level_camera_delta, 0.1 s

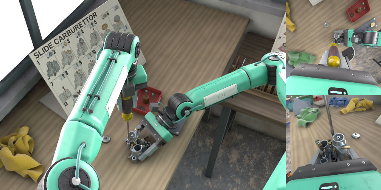R -33 1033 648, -73 47 -49, -56 0 83, 75. L -52 794 643, 2 100 -5, 95 0 30, 31. Base. Camera 1053, -1 76 65, 100 1 0

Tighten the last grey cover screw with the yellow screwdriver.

R500500500500500500490 L497501499500500500469 B500500500
